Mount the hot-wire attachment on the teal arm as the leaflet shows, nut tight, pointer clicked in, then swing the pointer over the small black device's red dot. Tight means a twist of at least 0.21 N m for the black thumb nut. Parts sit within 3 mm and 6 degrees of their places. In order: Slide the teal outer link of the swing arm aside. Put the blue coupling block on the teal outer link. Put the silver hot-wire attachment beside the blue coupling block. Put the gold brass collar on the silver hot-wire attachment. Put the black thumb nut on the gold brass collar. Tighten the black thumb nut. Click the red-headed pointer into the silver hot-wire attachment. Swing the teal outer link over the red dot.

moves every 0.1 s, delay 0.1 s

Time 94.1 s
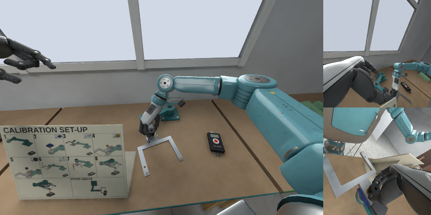C540 R489598327501600501416501445024t516526625i524565626m506565625e574542322 L424523314580558486483500402043t515493624i515413626m506457574e384552251 E480540

R501501501500545501500e528482492
R501501501500541501500
R500502500500539500500
R500502500500538500500e505494498
R501502500500538500500
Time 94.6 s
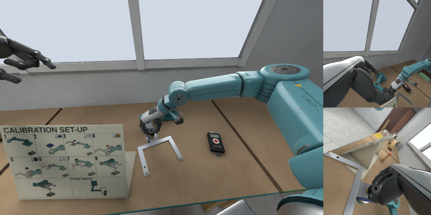C540 R489599328501600500400501510024t515526625i524565626m506565625e583535320 L424523314581558486483500402043t515493624i515413626m506457574e384552251 E480540

R501502500500541500500
R500502500500546500500
R500501500500549501500
R500501500501551501500
R500502500501552500500e456505509
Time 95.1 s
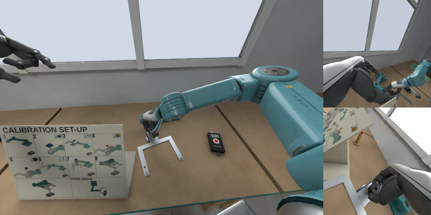C540 R489598327500600499437501577024t515527625i524565626m506566625e578537321 L424522313580558486483500402043t515493624i515413626m506457574e384552251 E480540

R500501500500552500500
R500501500500541500500
R500501500501521499500
hold
hold
